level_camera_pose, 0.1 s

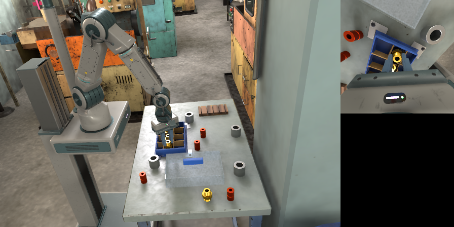R -95 742 982, 0 100 0, -88 0 -48, 25. Base. Camera 796, -6 52 85, 99 11 0
R476685495500600500412500452025 B500500500

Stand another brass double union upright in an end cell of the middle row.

R476687495500600500412500452018
